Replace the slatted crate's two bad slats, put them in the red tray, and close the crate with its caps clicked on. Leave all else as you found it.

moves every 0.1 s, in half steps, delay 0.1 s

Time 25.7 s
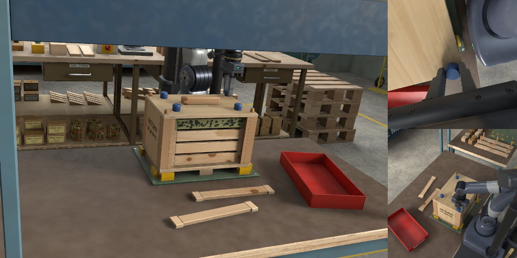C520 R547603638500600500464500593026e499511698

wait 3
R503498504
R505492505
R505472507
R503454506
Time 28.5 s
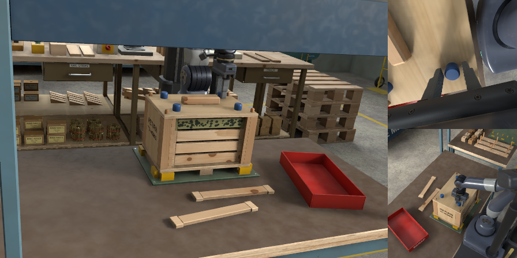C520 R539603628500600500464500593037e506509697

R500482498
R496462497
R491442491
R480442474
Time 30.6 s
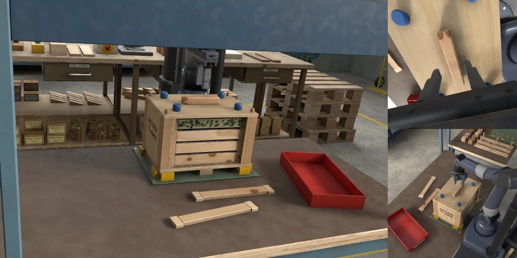C520 R519592600500600500464500593046e515507681

R500558500
R498550500
R498536500
R500520500
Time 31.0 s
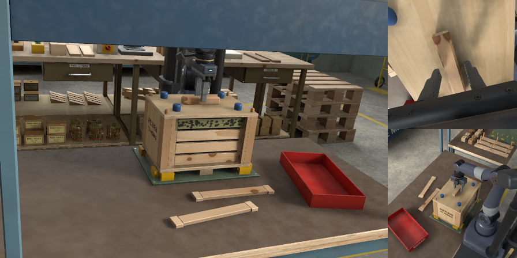C520 R519602600500600500464500593046e515507677

R500508500
hold
hold
R500498500500502500468
hold
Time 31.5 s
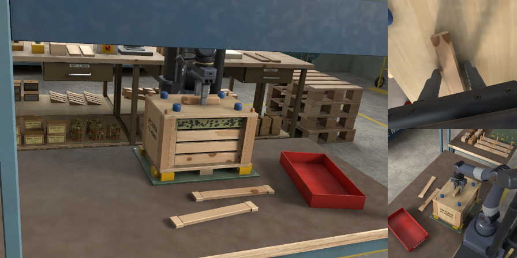C520 R519603600500600500464500593046e515507676

hold
R498500500
hold
hold
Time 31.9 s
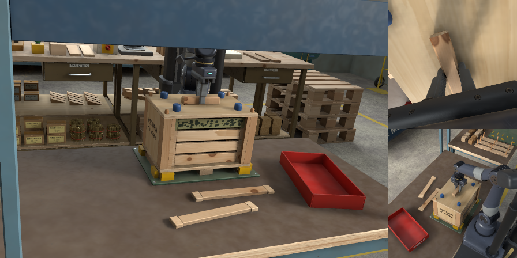C520 R519603600500600500465500594026e515507676

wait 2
R500486500
R502470500
R502452500
R500438500
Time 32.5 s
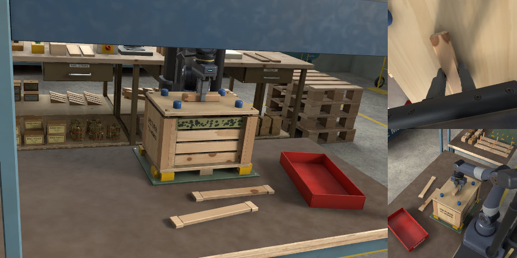C520 R519598600500600500465500594026e515507678

R498444500
R498458500
R500478500
hold
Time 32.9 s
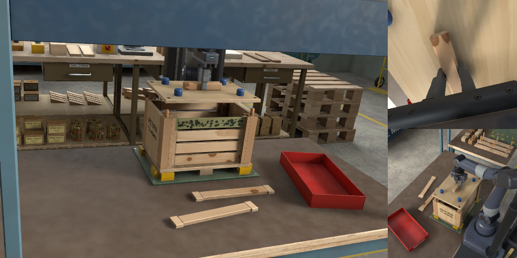C520 R519590600500600500465500594026e515507681

hold
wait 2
R489490493
R476484485
R451488466
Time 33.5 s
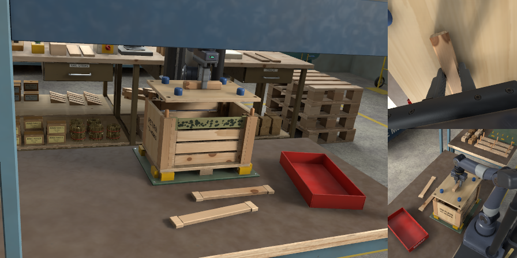C520 R518589599500600500465500594026e515507680

R429494451
R416496443
R411496441
R409496440
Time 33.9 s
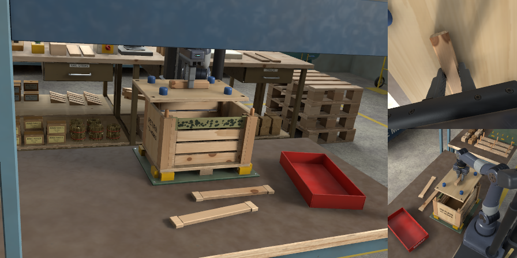C520 R503588589501600500465500594026e513508668

R409496438
R411496439
R409496438
R411496439
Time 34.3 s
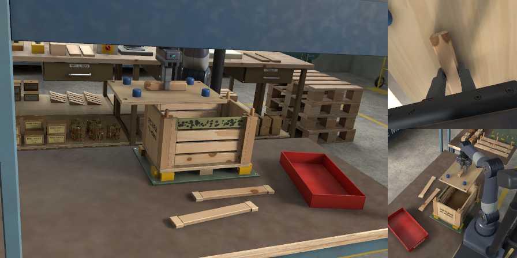C520 R483588575501600501465500594026e506511652

R411496439
R411496439
R411496439
R413500439
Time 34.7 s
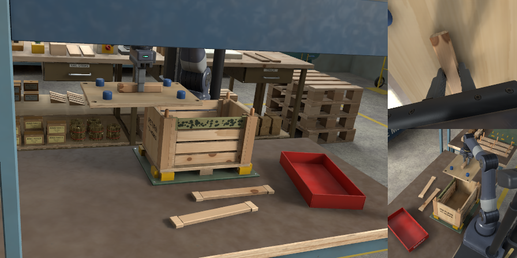C520 R464588561501600501465500594026e495520636

R415508441
R422532446
R436556456
R456580472
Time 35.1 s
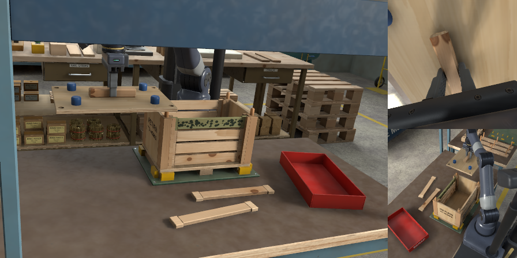C520 R446594548501600501465500594026e484533622

R478594485
R491600493
R496602497
R496602497
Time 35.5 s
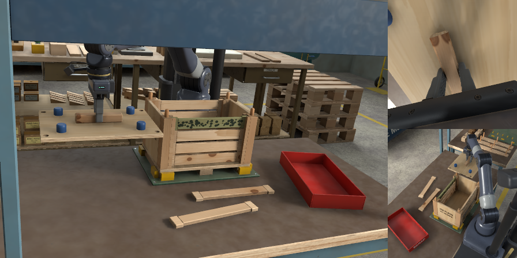C520 R441615545500600500465500594026e480540617

R496602497
R496602499
R496598499
R496580499
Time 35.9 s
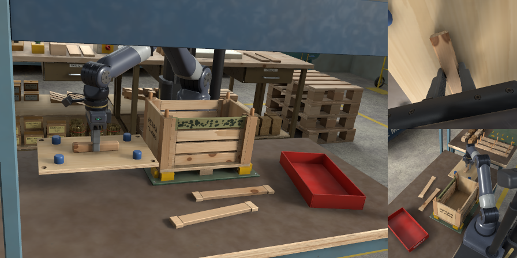C520 R440639544500600500465500594026e477548612

R498560500
R500538500
R500530502
R500524502
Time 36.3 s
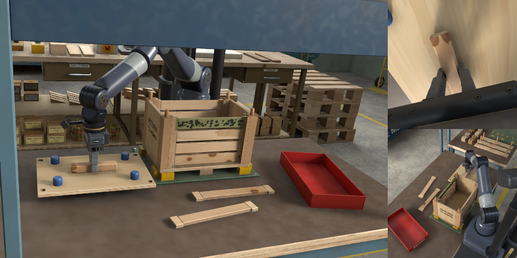C520 R439652543500600500465500594026e475554609

R501524504
R502522502
R502518502
R502508502
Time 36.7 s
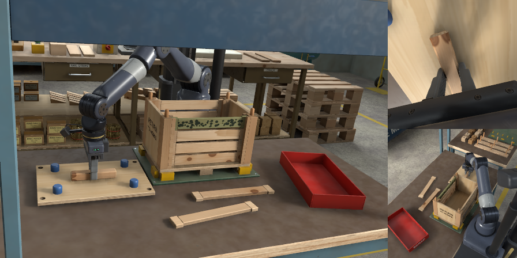C520 R439658543500600500465500594026e474557607

hold
hold
R500494502
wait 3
R500498502500500500511
hold
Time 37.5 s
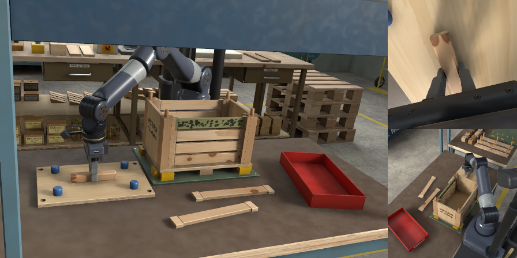C520 R439659543500600500465500594027e474557607

R502500502
hold
R502494502500500500509
R500484502
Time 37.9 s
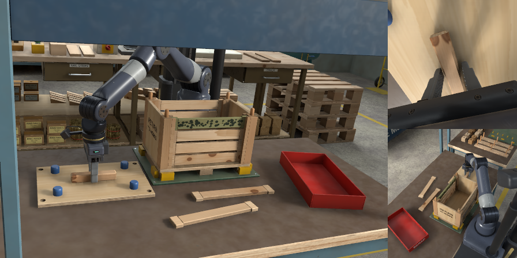C520 R439659543500600500465500594041e474557607

R503466504500500500483
R509440507
R520418515
R536412527
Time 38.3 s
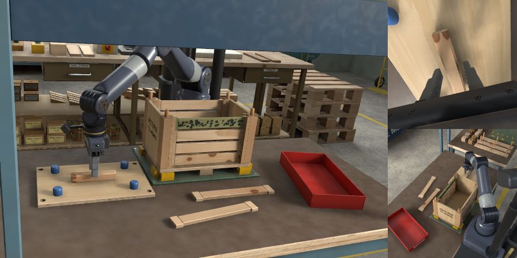C520 R440649544500600500465500594032e477549611

R547418536
R554418539
R556420541
R556422543
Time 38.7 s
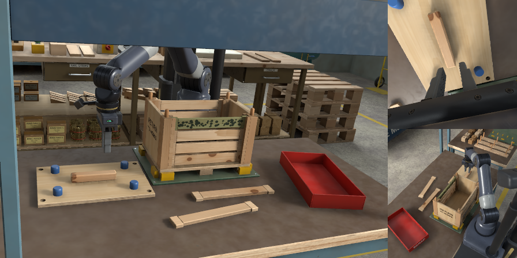C520 R450631551500600500465500594028e486533621

R556422543
R558420543
R556422541
R556424541
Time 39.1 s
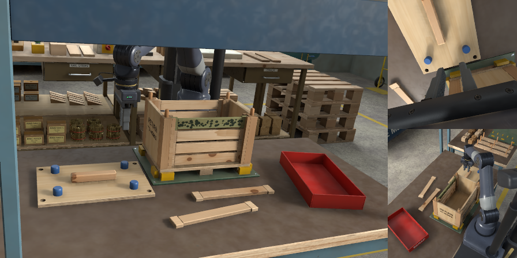C520 R462614561500600500465500594028e495521634

R558426543
R563432548
R569440551
R574452555
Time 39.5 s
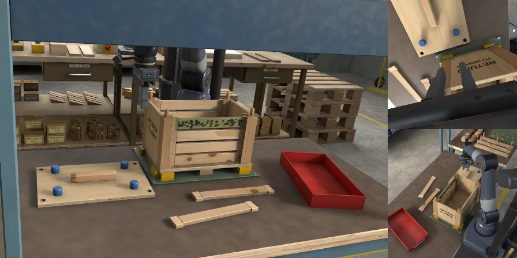C520 R475599570500600500465500594028e504513648

R576464556
R574474555
R565482548
R547490534
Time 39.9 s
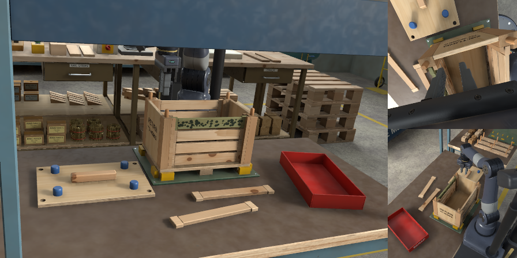C520 R491592582500600500465500594028e511508662

R527494521
R509498509
hold
R500500500
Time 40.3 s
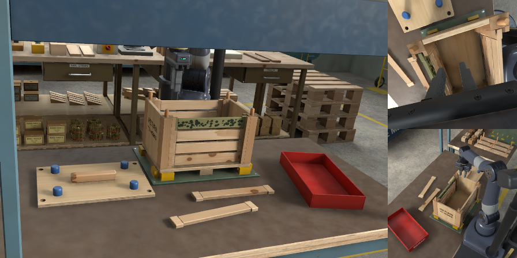C520 R496591586500600500465500594028e512508666

hold
R500494500
R500484500
R504472499
R516462496
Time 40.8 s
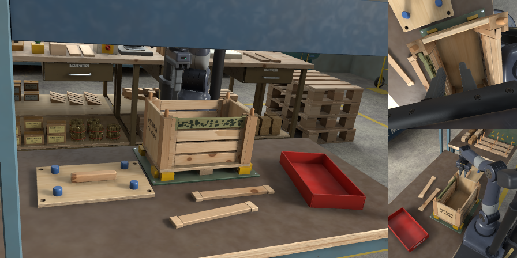C520 R497589586500600500465500594028e512508666

R533468490
R554496483
R572522478
R582534477
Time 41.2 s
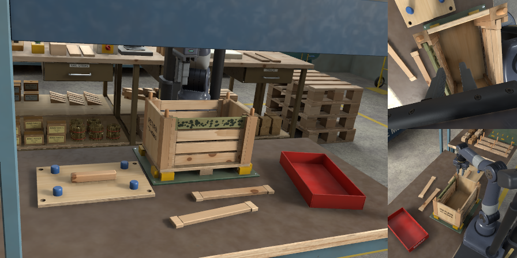C520 R506585583500600500465500594028e514508665

R582538477
R581546475
R568556479
R545574488
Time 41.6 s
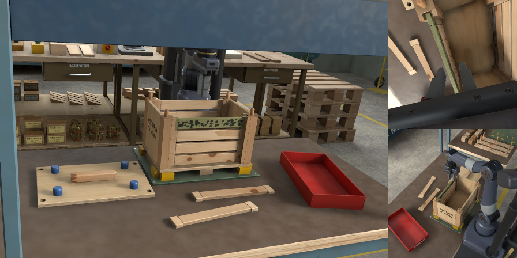C520 R523594578500600500465500594028e517509657

R522582495
R508580499
R500564500
R498544500
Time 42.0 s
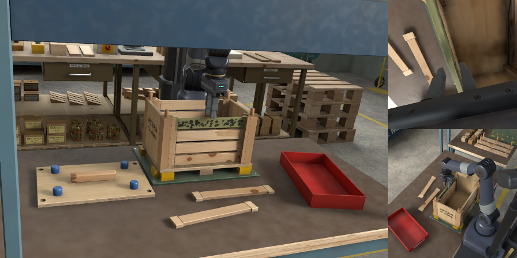C520 R528612577500600501465499594028e518512649

R498526500
R498510502
hold
hold
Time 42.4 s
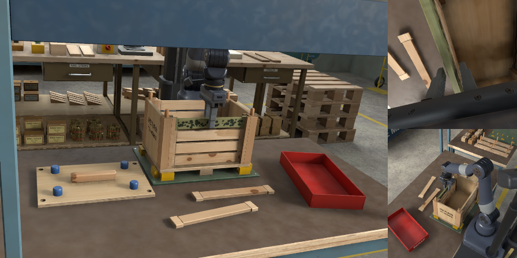C520 R528616577500600500465500594028e518512648

R500500500500500500472
hold
hold
hold
hold
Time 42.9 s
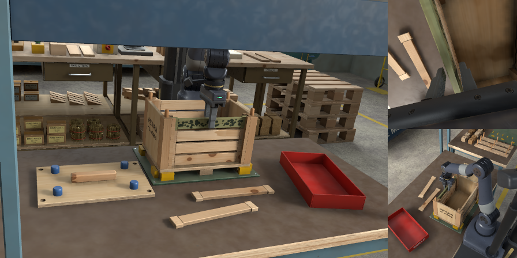C520 R528617577500600500465500594024e518512648

hold
hold
hold
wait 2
R498484500
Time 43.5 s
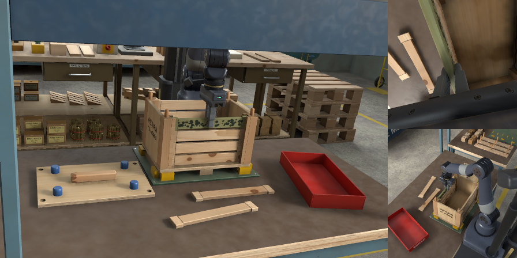C520 R528617577500600500465500594011e518512648

R496466501
R496442503
R498422502
R500412502
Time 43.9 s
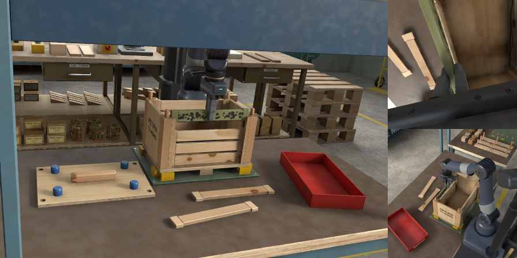C520 R528605577501600500465500594011e518510653

R504418501
R514442502500496500500
R527468502500490500500
R551486503500482500500
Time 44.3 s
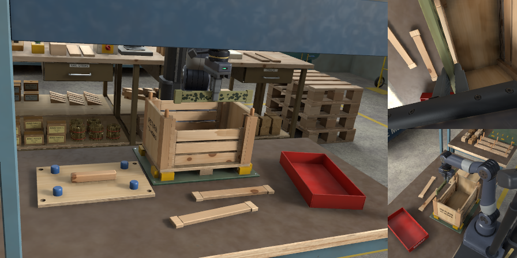C520 R531592577500600500462500592011e518509658

R573494506500476500500
R586500507500472500500
R596500507500468498500
R602500508500466498500
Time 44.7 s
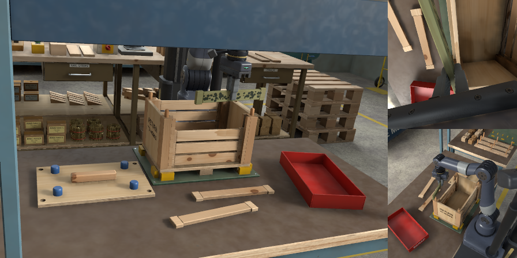C520 R549592579500600500444500583011e522510656

R604500508500464500500
R604504508500466500500
R602508506500468498500
R600514507500470498500
